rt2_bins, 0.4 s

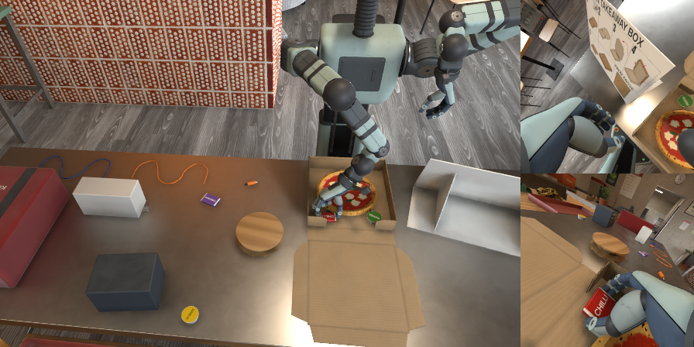R 466 -78 19, 40 1 -92, 8 -100 3, 47, tips 14 10 104, 19 70 105, 6 70 105, -8 36 47. L 282 193 312, 2 -57 -82, 1 -82 57, 20, tips 13 -23 104, 18 -56 105, 3 -56 105, -11 -56 102. Base. Camera 1273 -179 1016, -70 -10 -71, -11 99 -4

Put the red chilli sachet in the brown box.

0 128 128 128 128 128 128 98 128 119 129 128 133 128 128 133 129 128 127 128 128 128 128 128 128 128 173 128 130 128 128 125 128 128 126 128 128 126 128 128 128 128
